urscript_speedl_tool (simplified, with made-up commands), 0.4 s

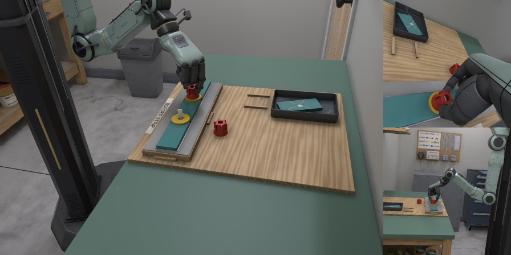R -33 470 889, 1 100 1, 57 0 -82, 13, tips 14 33 148, 22 78 150, 9 54 76, -14 52 67. Camera 555, -4 57 82, 100 7 0

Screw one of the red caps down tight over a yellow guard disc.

speedl(in_tool([-0.010, 0.078, -0.072, 0.01, 0.00, -0.03]), a=5)
rq_move(172)
set_thumb([0.011, -0.034, 0.001])
set_index([-0.006, 0.037, -0.001])
set_middle([-0.002, -0.002, 0.026])
set_ring([0.000, -0.004, 0.022])
